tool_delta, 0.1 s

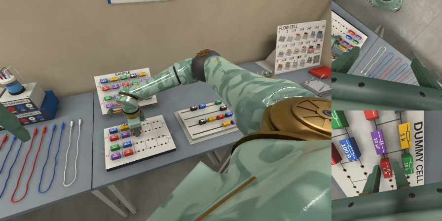R -136 551 397, 0 100 0, -32 0 95, 28. L -266 182 86, 0 100 0, -72 0 -69, 110. Base. Head -44 46. Camera 596, 0 72 69, 100 0 0

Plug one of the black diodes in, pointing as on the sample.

R498500480500500500500 L500500500 B500500500 E501500
